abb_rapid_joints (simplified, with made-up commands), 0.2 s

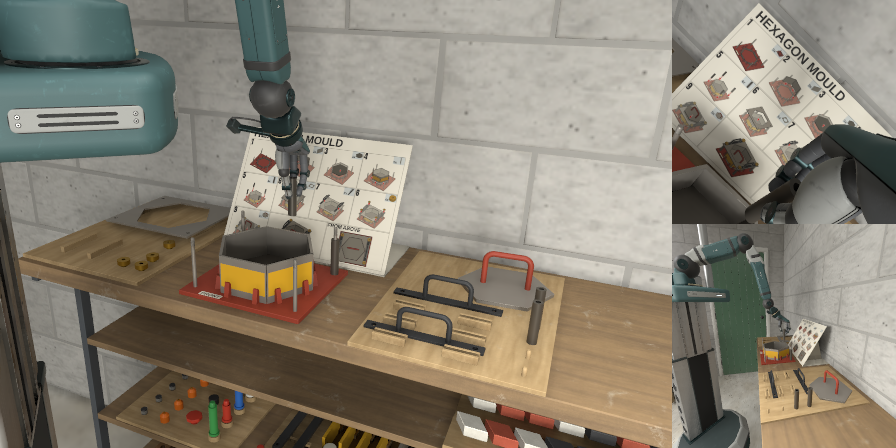R joints -48 59 106 -23 1, 415 421 196, 0 0 -100, 67 74 0, 9, tips 16 34 124, 21 59 125, 4 58 125. Torso joints 964. Base. Camera 89 -681 553, 34 87 -35, 94 -35 3
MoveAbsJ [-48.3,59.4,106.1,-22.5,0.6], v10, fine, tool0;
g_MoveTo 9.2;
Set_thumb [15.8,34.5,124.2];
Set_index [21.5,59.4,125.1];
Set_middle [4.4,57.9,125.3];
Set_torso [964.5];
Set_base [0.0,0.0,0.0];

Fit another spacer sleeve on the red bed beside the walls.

MoveAbsJ [-54.0,60.6,101.9,-19.5,0.8], v300, fine, tool0;
g_MoveTo 0.0;
Set_thumb [17.4,44.2,121.1];
Set_index [20.7,52.2,122.6];
Set_middle [4.6,54.6,123.8];
